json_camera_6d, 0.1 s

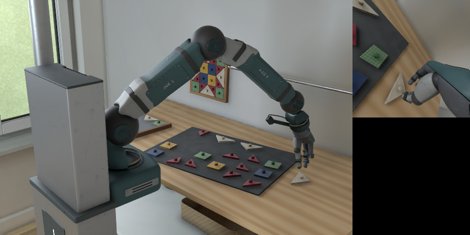R 428 158 1475, -4 100 1, 71 2 71, 13, tips 15 27 124, 16 67 126, 6 44 74. Base. Camera 710, 0 -94 -34
{"arm": {"position": [0.428, 0.158, 1.475], "rotation": [-0.705, -0.040, 0.708, 0.708, 0.019, 0.706], "gripper": 0.013, "thumb": [0.015, 0.027, 0.124], "index": [0.016, 0.067, 0.126], "middle": [0.006, 0.044, 0.074]}, "base": [0.000, 0.000, 0.000]}

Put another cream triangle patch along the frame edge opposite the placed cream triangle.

{"arm": {"position": [0.428, 0.157, 1.472], "rotation": [-0.490, -0.178, 0.853, 0.871, -0.057, 0.488], "gripper": 0.013, "thumb": [0.015, 0.026, 0.124], "index": [0.015, 0.067, 0.126], "middle": [0.006, 0.043, 0.074]}, "base": [0.000, 0.000, 0.000]}
